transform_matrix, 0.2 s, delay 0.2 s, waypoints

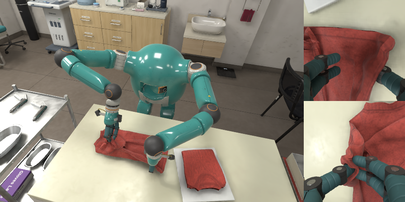R 542 -117 855, 33 -1 -94, -94 6 -33, 0, tips 0 -7 142, 12 5 144, -12 6 144. L 561 103 794, -35 -1 -94, 94 -2 -35, 43, tips 0 31 145, 12 -30 147, -12 -30 147. Base. Camera 1024 155 1545, -75 -14 -64, -22 97 5
right matrix: -0.061 -0.941 0.333 0.542 -0.998 0.063 -0.005 -0.117 -0.016 -0.333 -0.943 0.855; gripper: 0.000; thumb: 0.000 -0.007 0.142; index: 0.012 0.005 0.144; middle: -0.012 0.006 0.144
left matrix: 0.013 0.938 -0.346 0.561 1.000 -0.016 -0.006 0.103 -0.011 -0.346 -0.938 0.794; gripper: 0.043; thumb: 0.000 0.031 0.145; index: 0.012 -0.030 0.147; middle: -0.012 -0.030 0.147
base: 0.000 0.000 0.000

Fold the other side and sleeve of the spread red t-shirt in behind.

right matrix: -0.055 -0.943 0.329 0.542 -0.998 0.056 -0.006 -0.117 -0.013 -0.329 -0.944 0.855; thumb: 0.000 0.014 0.130; index: 0.012 -0.009 0.136; middle: -0.012 -0.009 0.136
left matrix: 0.014 0.939 -0.344 0.563 1.000 -0.017 -0.005 0.121 -0.010 -0.344 -0.939 0.796; index: 0.012 -0.029 0.147
